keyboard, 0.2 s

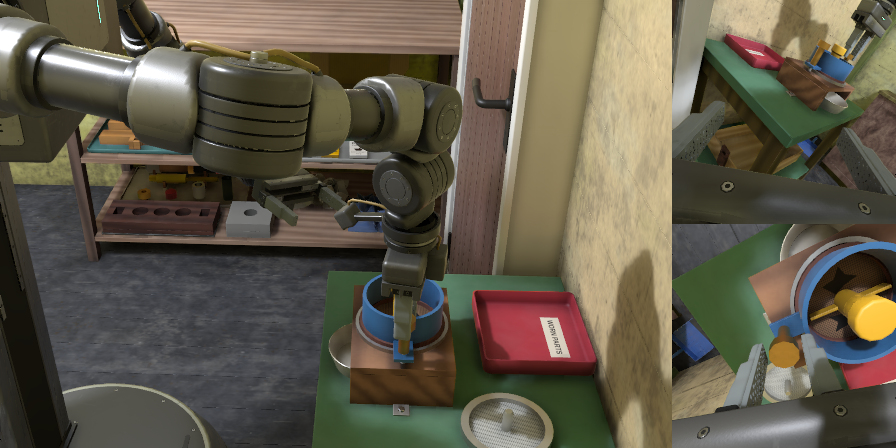R 90 656 831, 0 100 0, 24 0 97, 35. L -30 732 1224, 63 9 -77, -74 -22 -64, 110. Camera 793, 0 52 85, 100 0 0

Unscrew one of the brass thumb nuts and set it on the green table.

-
